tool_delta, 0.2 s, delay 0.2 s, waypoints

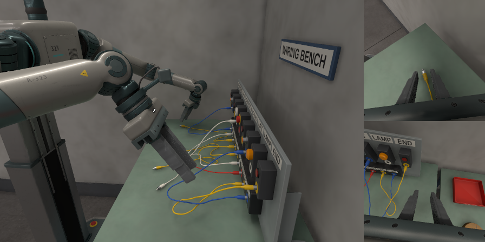R 5 286 407, 57 82 -6, -11 0 -99, 34. L -7 544 1346, -40 87 28, 58 1 81, 35. Base. Camera 607, -1 38 92, 100 3 0

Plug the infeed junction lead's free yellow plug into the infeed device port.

R500500500 L492500515500500500500 B500500499
